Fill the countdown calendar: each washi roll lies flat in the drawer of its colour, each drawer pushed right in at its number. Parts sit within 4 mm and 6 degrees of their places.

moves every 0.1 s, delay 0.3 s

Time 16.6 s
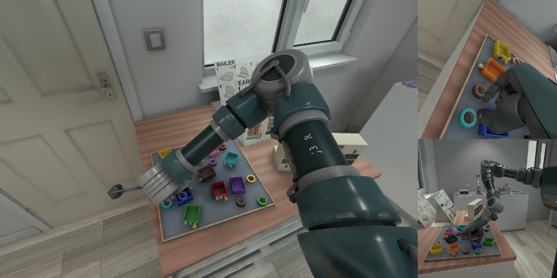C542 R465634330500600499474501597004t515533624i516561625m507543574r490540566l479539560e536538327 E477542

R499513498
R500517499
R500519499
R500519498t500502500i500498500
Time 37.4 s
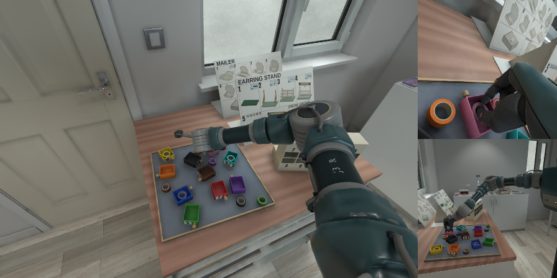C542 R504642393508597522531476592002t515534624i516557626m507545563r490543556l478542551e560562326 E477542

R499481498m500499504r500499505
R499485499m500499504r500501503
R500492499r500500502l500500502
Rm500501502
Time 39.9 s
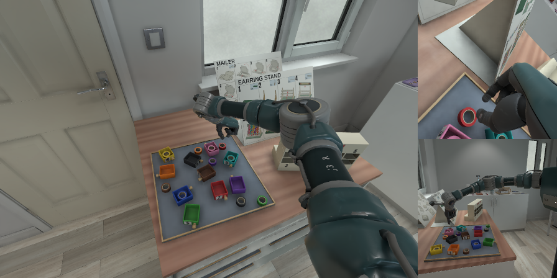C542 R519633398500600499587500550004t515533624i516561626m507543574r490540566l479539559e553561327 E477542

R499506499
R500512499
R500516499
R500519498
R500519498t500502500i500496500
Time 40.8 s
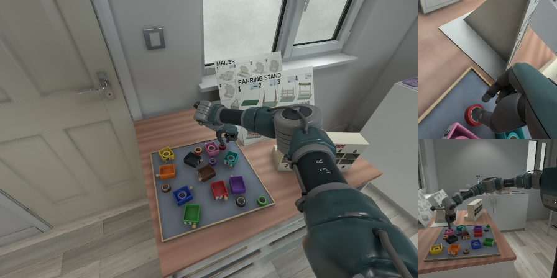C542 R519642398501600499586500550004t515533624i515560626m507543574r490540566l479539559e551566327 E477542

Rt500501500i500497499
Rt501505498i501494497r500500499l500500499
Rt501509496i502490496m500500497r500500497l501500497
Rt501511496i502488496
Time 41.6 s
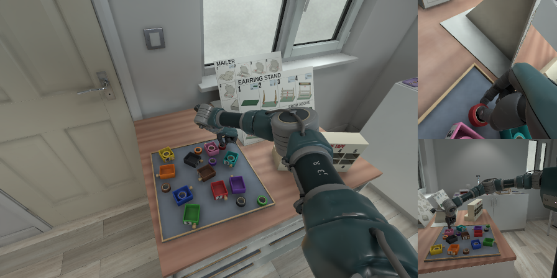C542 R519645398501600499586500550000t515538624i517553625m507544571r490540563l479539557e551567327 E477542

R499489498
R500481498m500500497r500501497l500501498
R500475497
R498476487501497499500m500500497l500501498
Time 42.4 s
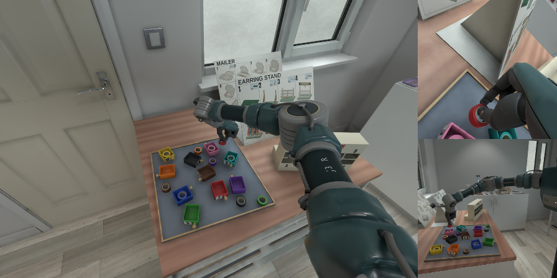C542 R519635396501600500586499552000t515538624i517553626m507544565r490541557l478541552e555562327 E477542

R490500445504484495500
R491501445504484495500
R491500446504484496500e510497496
R491500445504484496500
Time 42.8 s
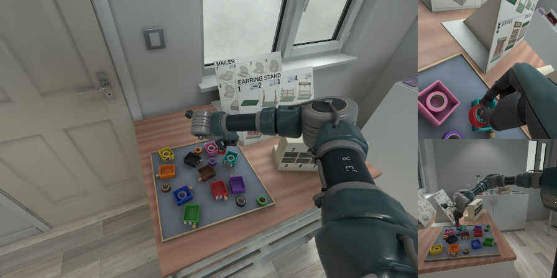C542 R516633378507600506574491567000t515538624i517553626m507545563r490542557l478542551e566559324 E477542

R491500447505484496500
R493501454504486497500
R495500465503490498500
R497500480501494499500
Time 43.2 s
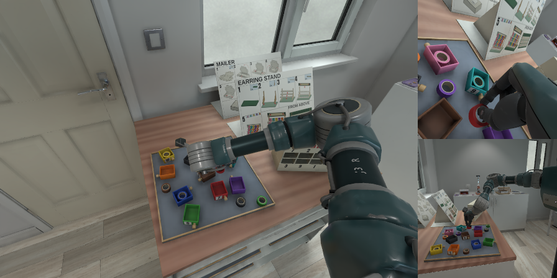C542 R513633356510598515555482581000t515538624i517553626m507545563r490542556l478542551e570558323 E477542

hold
R499500499500500500500
hold
hold
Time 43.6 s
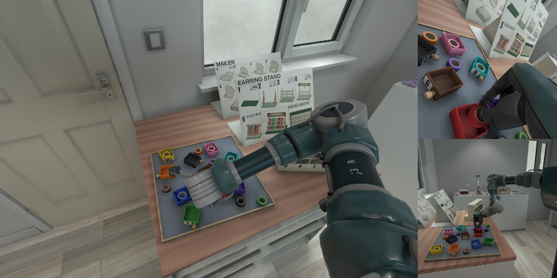C542 R511633342510597522541476588000t515538624i517553626m507545563r490542556l478542551e570560323 E477542

R500504499
R500509500
R500516500
R500520500500501500500t501508498i501492497r500501500
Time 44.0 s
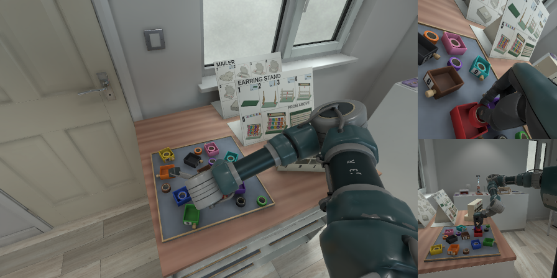C542 R511634341510597521541476588000t515538624i517553626m507545563r490542556l478542551e570560323 E477542

R500517500t500503499i500497499r500501500
R500510499t500499500i500501500r500499500
R500504498t500499500i500501500r500499500
R500501499t500498500i500502500
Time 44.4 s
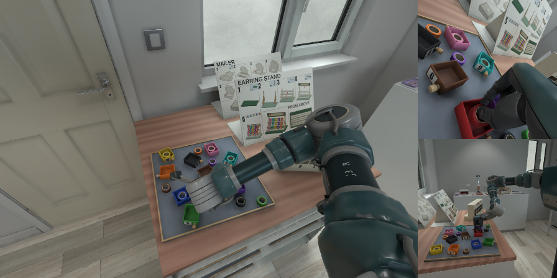C542 R511640342511597521541476588000t515538624i516553626m507545563r490542556l478542551e569563323 E477542

Rt500498500i500502500
Rt501497500i500503500
Rt501499500
hold
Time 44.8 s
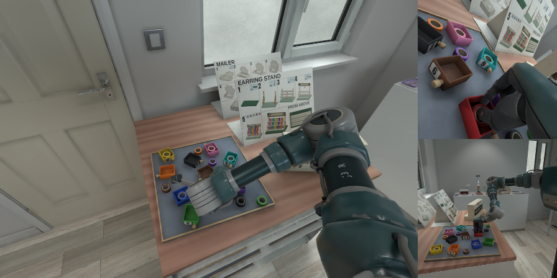C542 R511643342511597521542476588000t515536624i516555626m507545563r490542556l478542551e568565323 E477542

R499496498i499505500m500500503r500499502l500499501
R499492498t500499500i499504500m500498507r500499506l501498505
R499485499m500497506r500499505l500498504
R500481499m499499506l501498505
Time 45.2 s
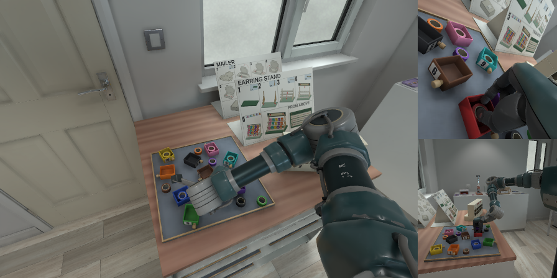C542 R511643342511597521542476588003t515534624i516557626m507545563r490542556l478542551e568565323 E477542

R500481498m499501504r500500502l501499504
R499485499m500501504r500500502l501500504
R499492499r500500502l500500502
Rr500500502l500500501
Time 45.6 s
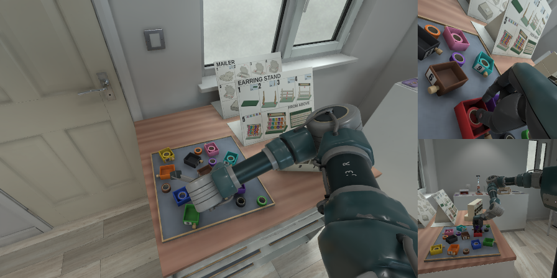C542 R511637342511597521542476588004t515533624i516561626m507543570r490541561l478540555e569562323 E477542

Rm500500501r500500502l500500501
Rr500500502
R501499498
R506499495498503501500
R513499492496507502500
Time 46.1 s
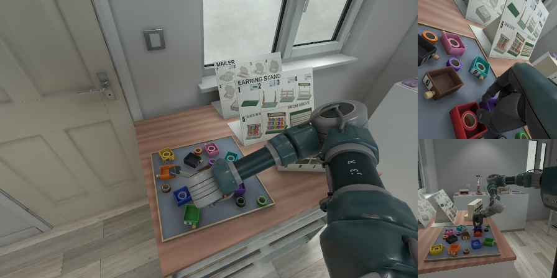C542 R511634342511597521542476588005t515533624i515561626m507544574r490541565l478539559e570560323 E477542

R522499488494511504500
R529499484492514505500
R532499482491515506500
R531500483491515507500
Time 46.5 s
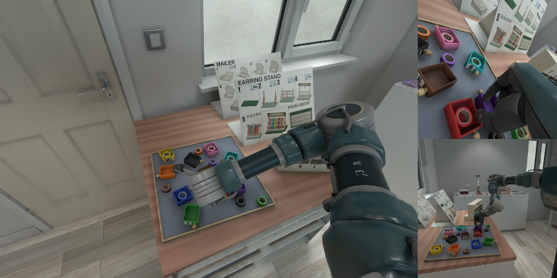C542 R515633340510598517548480586005t515533624i515561626m507544574r490540566l478539560e573560322 E477542

R525500486493513506500
R518500490495509504500
R509499494
R503499497499501500500
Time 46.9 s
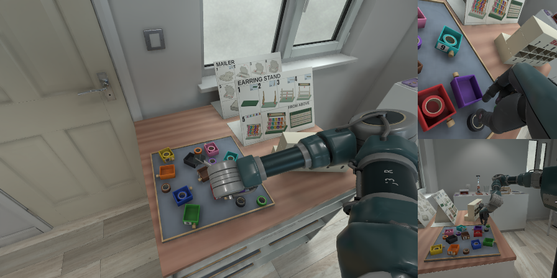C542 R528633333503600503566496575005t515533624i515561626m507544574r490540566l478539560e586560314 E477542

hold
hold
R499503499
R499506499
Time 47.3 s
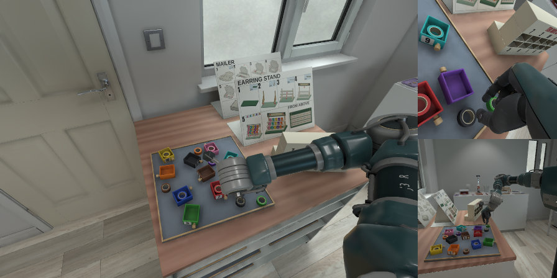C542 R531633331500600499571500571005t515533624i515561626m507544574r490540566l478539560e591559310 E477542

R499512499
R499517499
R499520499
R500519499t499502500i500496500e495504503
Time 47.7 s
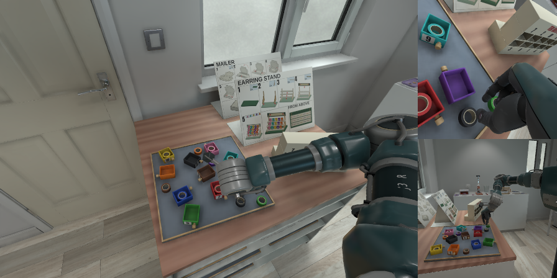C542 R531635331500600500571500571005t515533624i515561626m507544574r490540566l478539560e591560311 E477542

R500515499t500504500i501494500
R499509499t500504500i501494500
Rt500504500i501493499
Rt500504500
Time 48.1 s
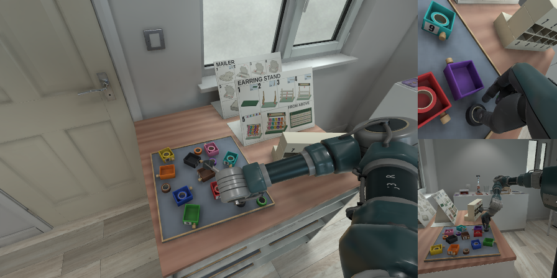C542 R531643331501600499570500571003t515534624i516559626m507544574r490540566l478539560e589562312 E477542

Rt500501500i500498499
Rt500505498i501494498m500500499r500500499l500500499
Rt501509496i502490496m500500497r500500497l501500497
Rt501511496i502488496
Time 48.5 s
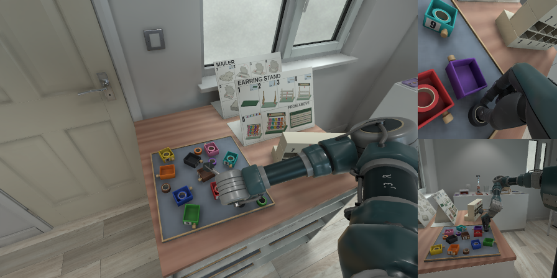C542 R531645331500600500571500571000t515537625i516554626m506544574r490540566l478539560e588563313 E477542

Rm500500497r500500497l501501497
Rm500500497r500500497
R500499499m500500497l500500498
R500495499m500500497r500500497l500500498
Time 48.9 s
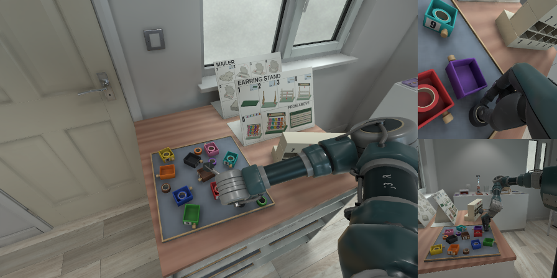C542 R531645331500600499571500571000t515538624i517553625m507544571r490540563l479539557e588563313 E477542

R499489499
R499479499m500500497r500501497l500501498
R497473501501502500500
R488476510501506499500m500500497r500501498l500501498
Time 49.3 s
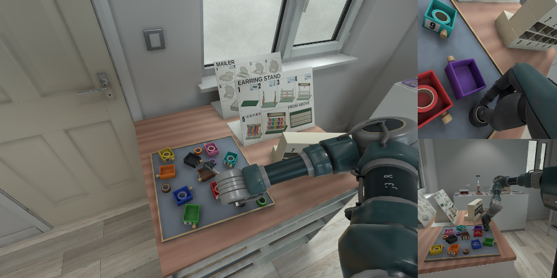C542 R531644331500600499570500571000t515538624i516553626m507544568r490540560l479540554e588563312 E477542

R476485522502510497500
R465493532503514495500
R460498537504517495500m500501499r499501499l500501499e438493531
R458500538504518495500e432483528
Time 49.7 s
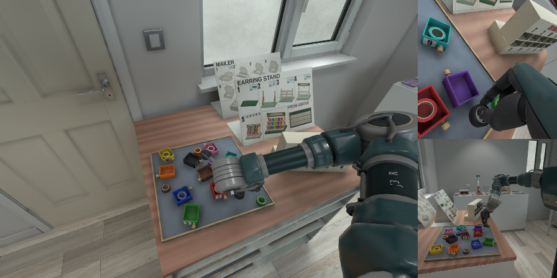C542 R528635335501600501574499567000t515538624i516553626m507544564r490541557l478541552e587560313 E477542

R458498539504518494500
R459498538503518494500
R460500538502518494500e427492508
R463499536502517495500e427492503
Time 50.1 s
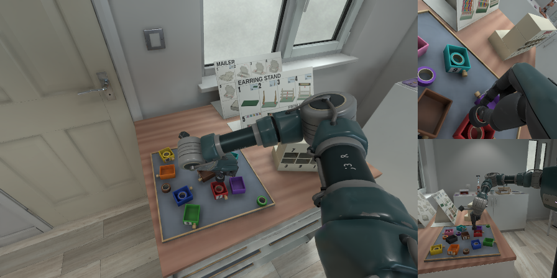C542 R512634350510599504588490547000t515538624i516553626m507545563r490542556l478542551e564557325 E477542

R464497535503515495500
R469500529502514496500
R474499526502512496500
R483499517502508497500
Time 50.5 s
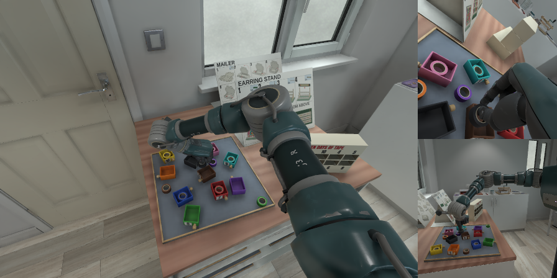C542 R496634366519598503595480523000t515538624i516553626m507545563r490542556l478542551e534555329 E477542

R492499507
hold
R502500499
hold
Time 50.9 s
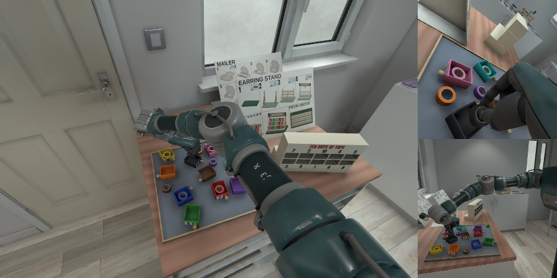C542 R487634375525597502597475508000t515538624i516553625m507545563r490542556l478542551e512563324 E477542

hold
R500504498
R500509498
R501516499500501500500
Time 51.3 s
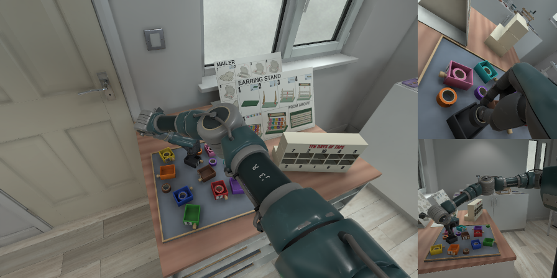C542 R487634376525597502597475508000t515538624i516553625m507545563r490542556l478542551e510563323 E477542

R501519499t501508497i501492497r500501500
R500517498t500503499i500497499r500501500
R500509499t500499500i500501500r500499500
R500504499t500499500i500501500r500499500
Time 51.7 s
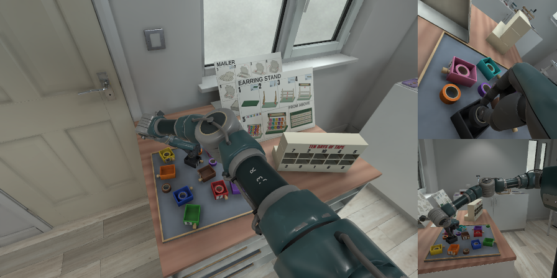C542 R487639376524597502597475507000t515538624i516553626m507545563r490542556l478542551e509566323 E477542

Rt500498500i500502500
R500499498t500498500i500502500
Rt500498500i499503500
Ri499504500m500500502r500500501l500499501
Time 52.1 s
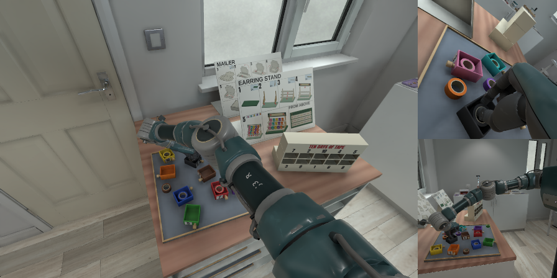C542 R487643376525597502597475507000t515536624i516554626m507545563r490542556l478542551e507570321 E477542

Rt500499500i499505500m500501504r500498503l500500503
R500496498m500499506r500499506l500499504
R500492498m500499504r500499504l501498506
R500485498m500501503l501498504
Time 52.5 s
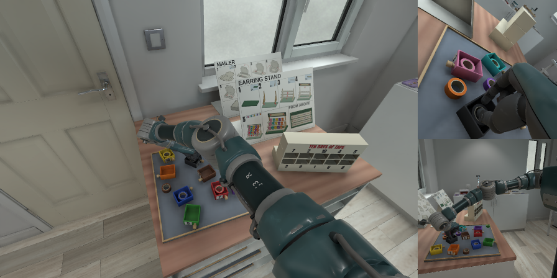C542 R487643376525597502597475508003t515534624i516557626m507545564r490542557l478542552e507570321 E477542

R500480498m500499504r500500502l501499503
R500481498
R500485498m499499503r500500502
R500492498r500500502l500500501
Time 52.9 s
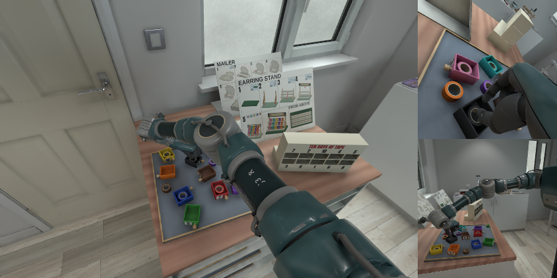C542 R487639376524597502597475508005t515533624i515561626m507545570r490540562l478540557e509567322 E477542

R500496499t500499501m500500501r500500502
Rm500500501r500500502
hold
hold
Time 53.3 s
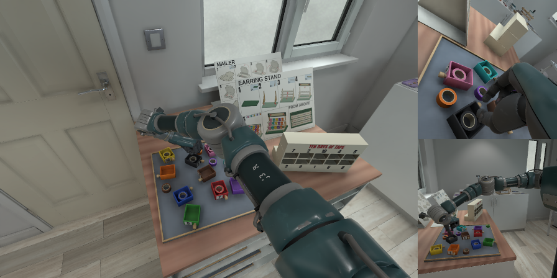C542 R487634376524597502597475508004t515533624i515561626m506544573r490540564l478540559e511563324 E477542

hold
hold
R500499497
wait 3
R500499500500498500500
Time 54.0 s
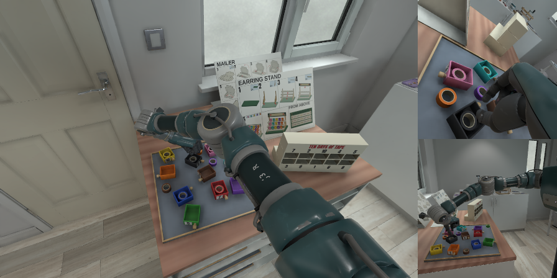C542 R487634375525597502597475508005t515532625i515561626m506544574r490540566l478540559e511563324 E477542

R501499501500495501500
R502499503499490502500
R502499504499486503500
R502499506500483503500
R502499507500482503500
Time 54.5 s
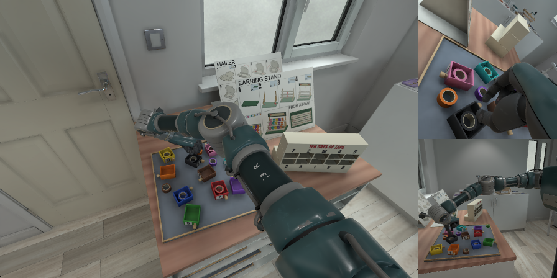C542 R487634376524597502596476511005t515532625i515561626m506544574r490540566l478540559e512562324 E477542

R501499506499482503500
R501499506498482504500
R502499507498482504500
R502499507498483503500
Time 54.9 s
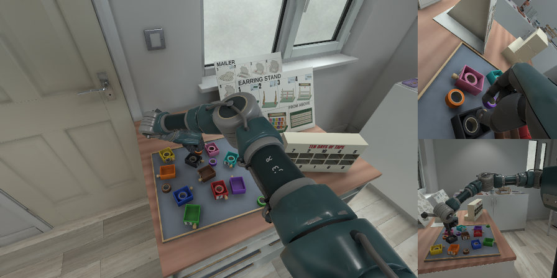C542 R488634379519598506592480533005t515532625i515561626m506544574r490540566l478540559e520558327 E477542

R502499507498483503500
R501499507498482503500
R502499507498482503500
R502499507498482502500
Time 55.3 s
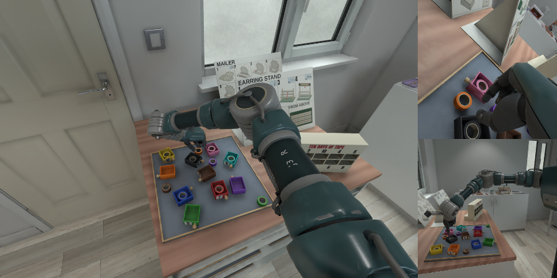C542 R488634382512599507582486556005t515532625i515561626m506544574r490540566l478540559e528554328 E477542

R502498508498482502500
R501499508498482502500
R502500507497483502500
R502499507497483502500
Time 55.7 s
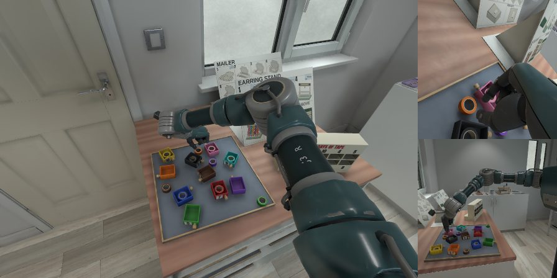C542 R489634386507600506565491576005t515532625i515561626m506544574r490540566l478540559e537551329 E477542

R501499507497483502500
R501499507497484502500
R501499505498488501500
R500498503499493501500
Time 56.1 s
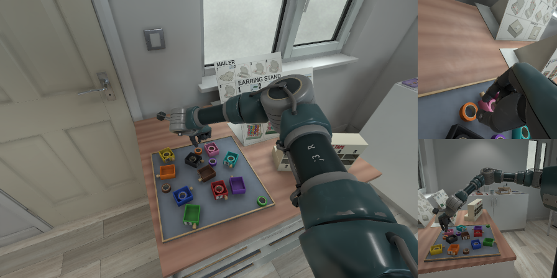C542 R490634389503600503544496590005t515532625i515561626m506544574r490540566l478540559e544550328 E477542

R500499500500497501500
R500499499
hold
hold
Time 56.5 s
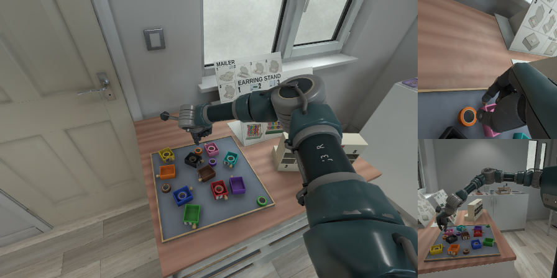C542 R490634392501600499527500596005t515532625i515561626m506544574r490540566l478540559e548550328 E477542

R499502499
R499506499
R499512499
R499517498
R500520498
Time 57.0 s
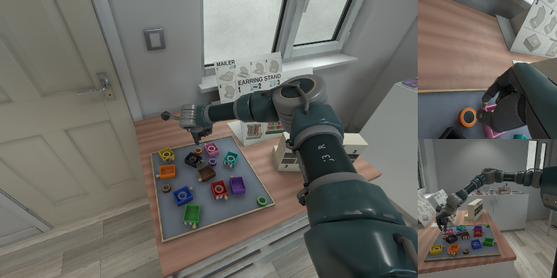C542 R490634392500600500526500596005t515532625i515561626m506544574r490540566l478540559e549550328 E477542

R500518499t500505500i500497500
R500514499t501507500i501494500
R499508499t501507500
R500504498t500507500i501494500
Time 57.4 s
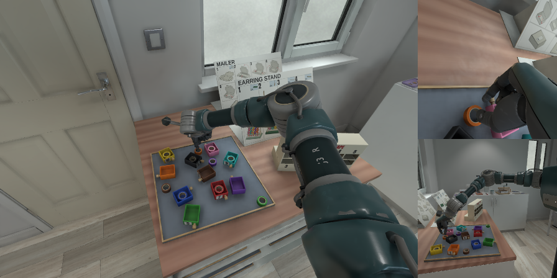C542 R490641392500600500526500596005t515532625i515561626m506544574r490540566l478540559e547554328 E477542

Rt500504499i500497499
Rt501507497i501493497m500500499r500500499l501500499
R500500499t501511495i502489495m500500497r500500497l501500497
Rt501511496
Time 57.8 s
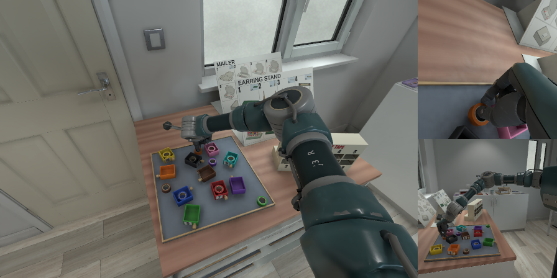C542 R490645392500600500526500596000t515538625i516556626m506544574r490540566l478540559e546556328 E477542

Rt501507498i501493498m500500497r500500497
Rt501505498i501495498m500500497r500500497l500500498
Rm500500497l500500498
Rm500500497r500501498l500501498
